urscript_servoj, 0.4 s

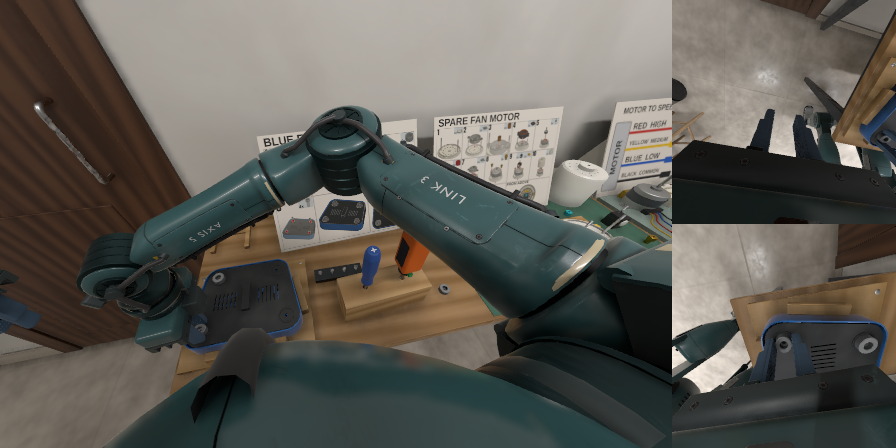R joints 95 -16 -107 82 -83 72 9, 332 165 69, 0 0 -100, 100 -5 0, 23. L joints 117 78 -119 108 94 -86 -158, 399 402 145, 0 1 -100, -12 -99 -1, 27. Torso joints 352. Base. Head -19 46. Camera 105 -27 501, 66 -23 -72, -33 -94 0
servoj([1.6520, -0.2842, -1.8704, 1.4245, -1.4449, 1.2604, 0.1619]) # right
rq_move(202) # right
servoj([2.0398, 1.3591, -2.0829, 1.8923, 1.6400, -1.4975, -2.7604]) # left
rq_move(192) # left
set_torso([0.352])
set_base([0.000, 0.000, 0.0000])
set_head([-0.3376, 0.7991])

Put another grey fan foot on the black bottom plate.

servoj([1.6642, -0.2804, -1.8582, 1.4305, -1.4365, 1.2705, 0.1624]) # right
rq_move(181) # right
set_head([-0.3356, 0.7983])
